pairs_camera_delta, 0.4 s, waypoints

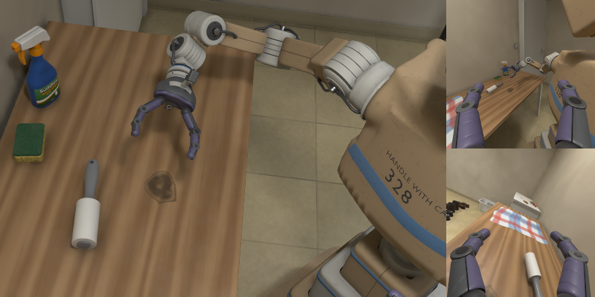R -119 -14 1202, -16 84 -52, -87 -37 -34, 107, tips 0 -62 146, 0 61 147. L 303 179 857, -56 -65 52, 83 -41 39, 126, tips 0 75 146, 0 -74 147. Camera 1173, 9 -60 -79

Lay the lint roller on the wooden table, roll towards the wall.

R: position x=-28 y=+15 z=+11 rotation rx=+14.2 ry=-26.6 rz=+18.2 grip=-19 thumb thumb_x=+0 thumb_y=+10 thumb_z=+0 index index_x=+0 index_y=-10 index_z=+0 | L: position x=+0 y=+0 z=+0
